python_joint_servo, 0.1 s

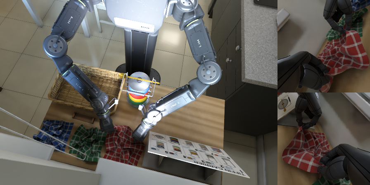R joints 78 19 -117 79 44 -32 62, 570 -17 82, 0 0 -100, 86 52 0, 0, tips 16 40 102, 20 50 106, 5 43 104, -8 36 47, -18 35 43. L joints 76 35 -115 85 36 -27 58, 575 130 76, 6 3 -100, -87 50 -4, 0, tips 13 -36 103, 20 -47 105, 5 -46 105, -8 -36 47, -18 -35 43. Torso joints 765. Base. Camera 784 140 1069, -42 -5 -91, -22 98 4
right.servo_j([1.355, 0.333, -2.035, 1.373, 0.775, -0.556, 1.079])
right.gripper.move(0.000)
right.move_thumb(0.016, 0.040, 0.102)
right.move_index(0.020, 0.050, 0.106)
right.move_middle(0.005, 0.043, 0.104)
right.move_ring(-0.008, 0.036, 0.047)
right.move_little(-0.018, 0.035, 0.043)
left.servo_j([1.324, 0.611, -2.012, 1.479, 0.637, -0.475, 1.020])
left.gripper.move(0.000)
left.move_thumb(0.013, -0.036, 0.103)
left.move_index(0.020, -0.047, 0.105)
left.move_middle(0.005, -0.046, 0.105)
left.move_ring(-0.008, -0.036, 0.047)
left.move_little(-0.018, -0.035, 0.043)
torso.move(0.765)
base.move(0.000, 0.000, 0.000)

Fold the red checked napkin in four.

right.servo_j([1.426, 0.390, -2.027, 1.475, 0.818, -0.604, 1.067])
right.move_thumb(0.014, 0.045, 0.100)
right.move_index(0.018, 0.041, 0.103)
right.move_middle(0.005, 0.041, 0.103)
right.move_ring(-0.009, 0.035, 0.047)
left.servo_j([1.429, 0.644, -2.047, 1.563, 0.772, -0.502, 0.961])
left.move_thumb(0.014, -0.043, 0.100)
left.move_index(0.019, -0.042, 0.103)
left.move_middle(0.005, -0.041, 0.103)
left.move_ring(-0.009, -0.036, 0.047)
